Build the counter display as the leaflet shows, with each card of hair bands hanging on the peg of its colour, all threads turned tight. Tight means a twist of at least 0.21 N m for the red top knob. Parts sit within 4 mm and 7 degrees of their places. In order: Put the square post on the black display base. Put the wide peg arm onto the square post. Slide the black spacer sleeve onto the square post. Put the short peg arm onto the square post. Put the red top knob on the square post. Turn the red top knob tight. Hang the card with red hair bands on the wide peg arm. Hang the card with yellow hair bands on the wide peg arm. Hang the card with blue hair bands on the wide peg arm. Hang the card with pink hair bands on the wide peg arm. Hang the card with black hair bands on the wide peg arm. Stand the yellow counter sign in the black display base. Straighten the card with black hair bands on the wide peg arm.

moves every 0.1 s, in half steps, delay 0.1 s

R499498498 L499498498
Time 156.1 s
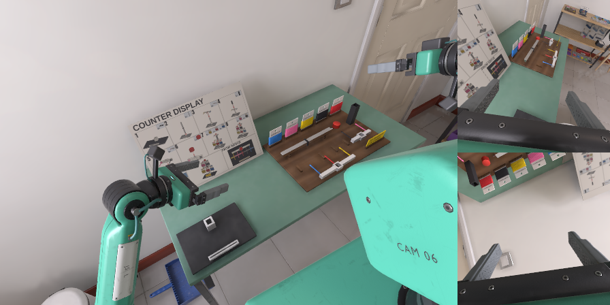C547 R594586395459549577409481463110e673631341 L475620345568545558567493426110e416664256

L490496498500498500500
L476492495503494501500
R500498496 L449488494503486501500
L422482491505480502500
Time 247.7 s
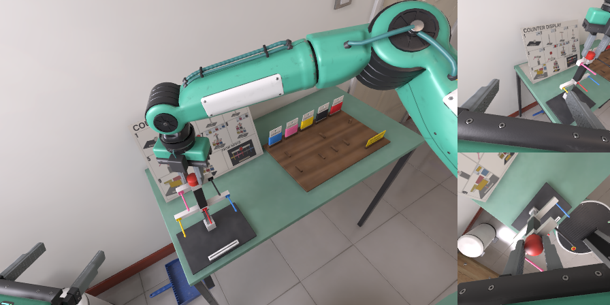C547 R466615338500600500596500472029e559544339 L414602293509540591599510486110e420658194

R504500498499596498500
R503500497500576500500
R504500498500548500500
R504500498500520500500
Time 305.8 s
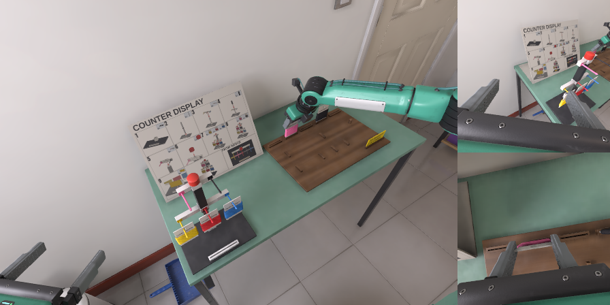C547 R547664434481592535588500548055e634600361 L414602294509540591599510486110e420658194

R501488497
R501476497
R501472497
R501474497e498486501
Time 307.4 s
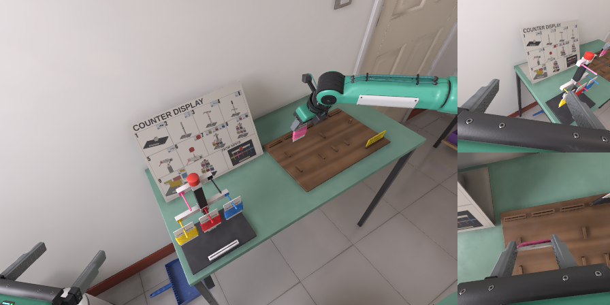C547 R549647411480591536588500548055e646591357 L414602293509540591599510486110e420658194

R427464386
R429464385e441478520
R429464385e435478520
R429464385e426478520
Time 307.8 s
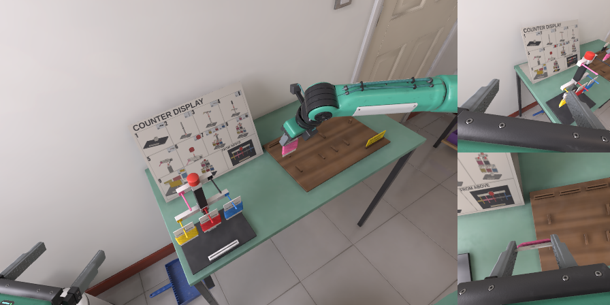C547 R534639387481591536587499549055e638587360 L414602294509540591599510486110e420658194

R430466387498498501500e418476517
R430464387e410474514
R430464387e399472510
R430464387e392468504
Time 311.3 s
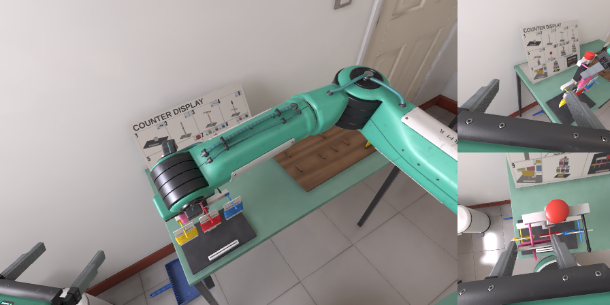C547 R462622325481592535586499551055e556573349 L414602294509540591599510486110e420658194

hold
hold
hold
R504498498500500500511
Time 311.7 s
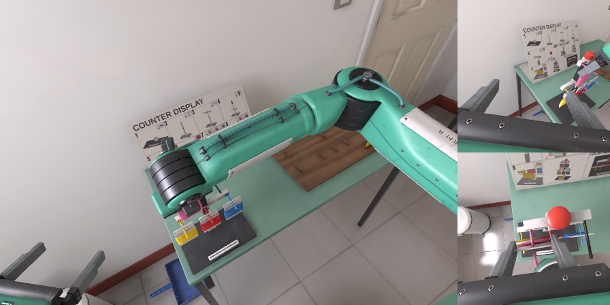C547 R461622326481592535586499551055e555573349 L414602293509540591599510486110e420658194

hold
hold
hold
R506496493e499494498
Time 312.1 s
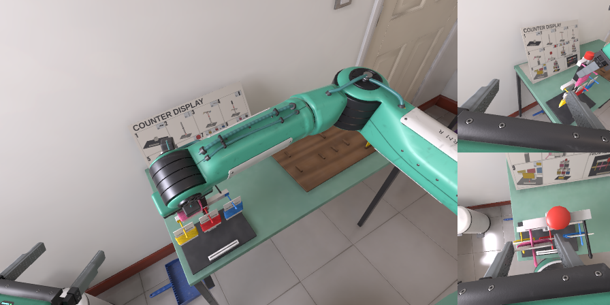C547 R461622326481592535586499551066e555573349 L414602294509540591599510486110e420658194

R512490482e498488496
R525482467
R538476453
R552472464
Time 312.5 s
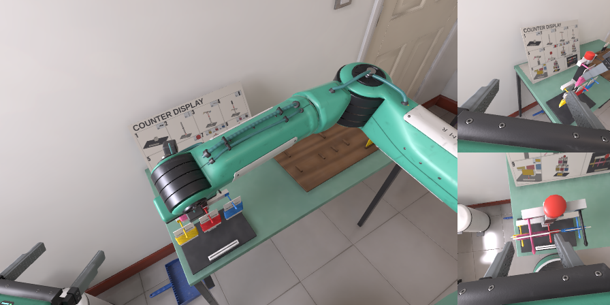C547 R465620321481592535586499551066e556571349 L414602293509540591599510486110e420658194

R566474497
R581478534
R594478563e597494542
R601480580e615498543
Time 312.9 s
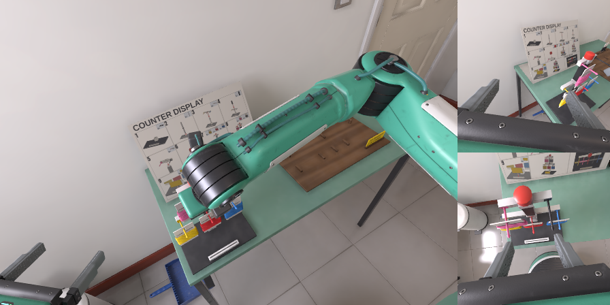C547 R479615323480592535586499551066e566569353 L414602293509540591599510486110e420658194

R603482584500502500500e624500537
R603486584
R600490587
R599498590502500499507
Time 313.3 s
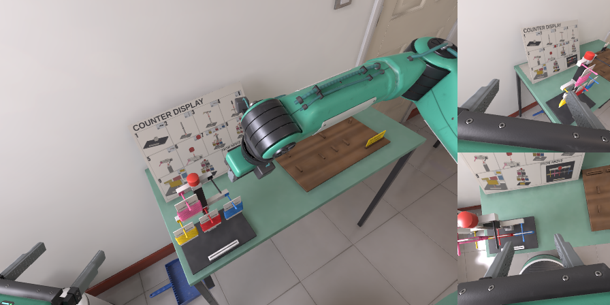C547 R501611341480592535586499550066e592569362 L414602293509540591599510486110e420658194

R596506593
R594512594500502500500e615526497
R590518596e610528491
R587522597e603528485
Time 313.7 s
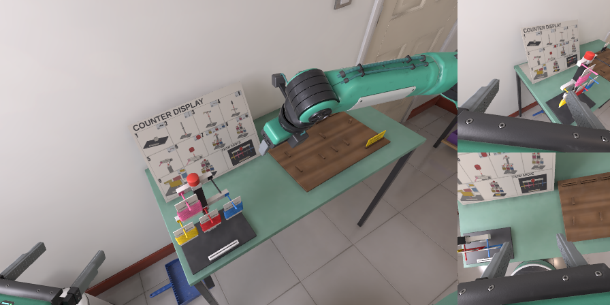C547 R521613362480591535587500550073e619574363 L414602294509540591599510486110e420658194

R585526598
R585528598
R584530596502502499500
R584530596e566522475
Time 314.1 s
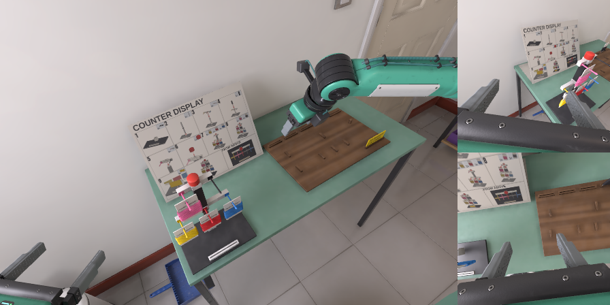C547 R539620383480592535587500550073e640581359 L414602294509540591599510486110e420658194

R585528598e563520474
R583526599e551522477
R582528597e539520480
R584530596501502502500e532520484
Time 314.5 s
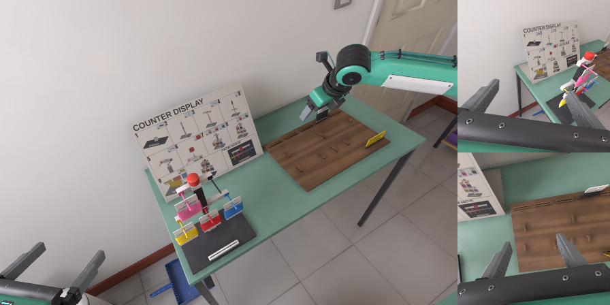C547 R557626405481591535587499549073e653586354 L414602294509540591599510486110e420658194

R583528599e525518487
R583528599e516514491
R582532597e505516498
R574534592e497514499
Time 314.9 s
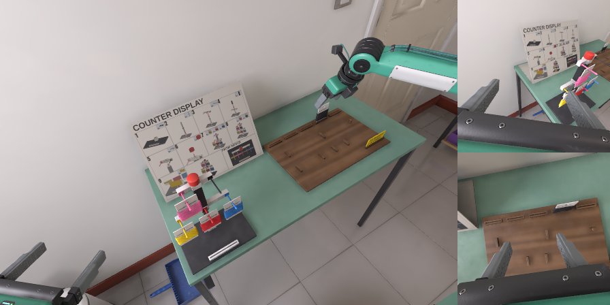C547 R575633426480591535587500549073e660590350 L414602294509540591599510486110e421658194

R560544587
R542554575502502499500
R520562561
R505556541
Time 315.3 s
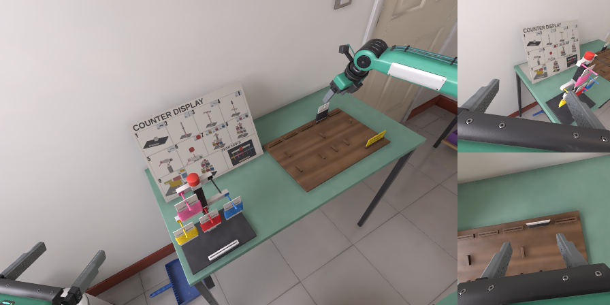C547 R587644444480591536588500548073e658594352 L414602294509540591599510486110e420658194

R495542524
R493522510
R496508502
hold
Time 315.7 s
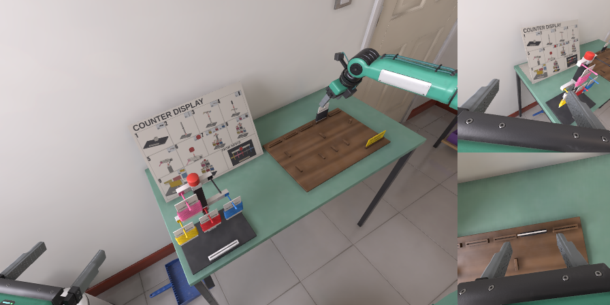C547 R587652449481591536588500548073e653598354 L414602294509540591599510486110e420658194

hold
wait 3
R497496497
hold
hold
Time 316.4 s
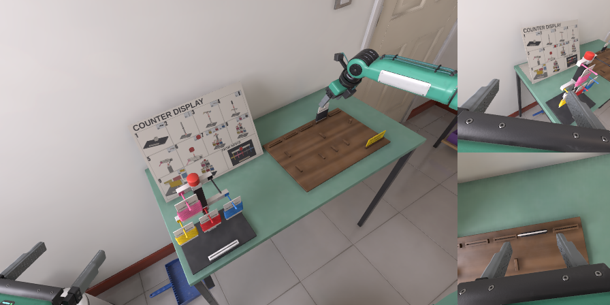C547 R586652449481591536588499548073e653598354 L414602294509540591599510486110e420658194

hold
R497512503500500500495
R493528510
R490538513
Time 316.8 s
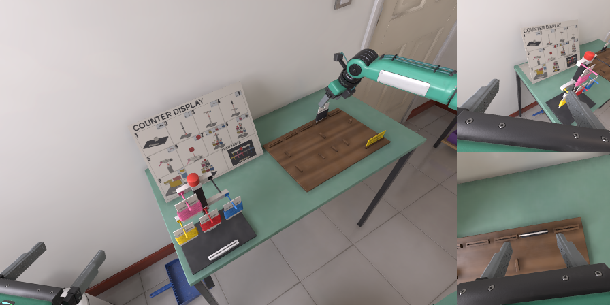C547 R586653450481591536588499548073e652598355 L414602294509540591599510486110e420658194

R491538515e474510511
R492534512
R494526511
R497516503
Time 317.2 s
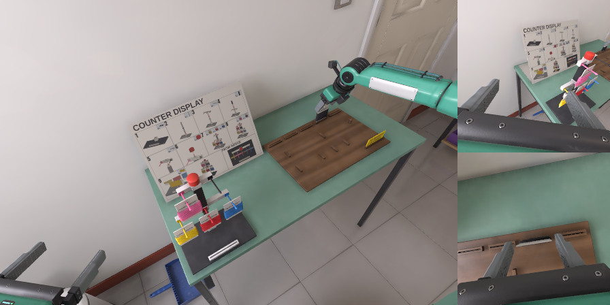C547 R584661453481591536588499548068e647601357 L414602294509540591599510486110e420658194

hold
hold
R502496499501500502492
hold
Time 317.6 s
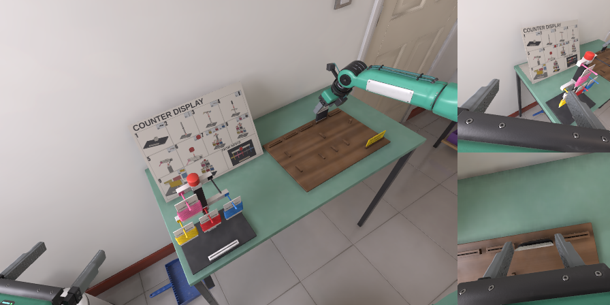C547 R583664454481591536588499548068e646602357 L414602294509540591599510486110e420658194

R501498497500500500492
R501498497500500500492
hold
R501498497500500500492
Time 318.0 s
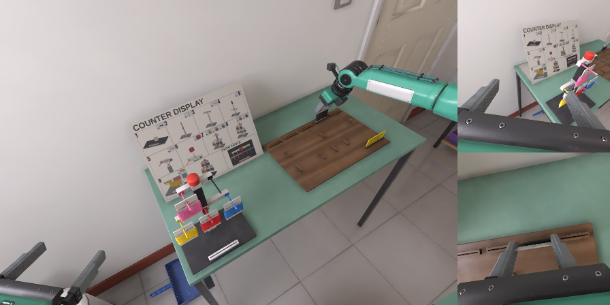C547 R583664454480591536588500548055e646602357 L414602294509540591599510486110e420658194

R499498498
hold
R499496498
R501488497
R501476497
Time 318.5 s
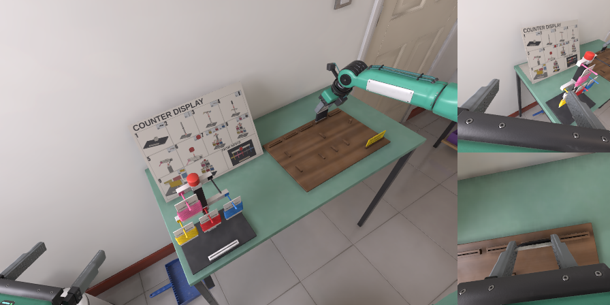C547 R583664454480591536588500548055e646602357 L414602294509540591599510486110e420658194

R501470497
R499474498
R502484499
hold
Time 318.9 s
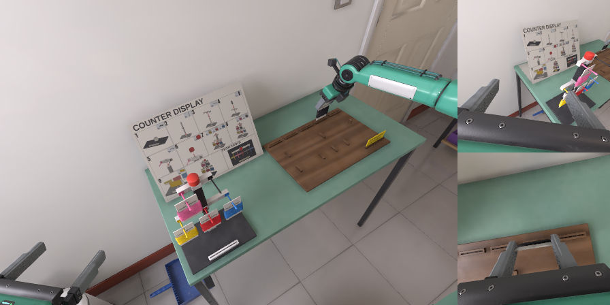C547 R583659454480591536588500548055e647600357 L414602294509540591599510486110e420658194

hold
hold
R505490487
R513482470
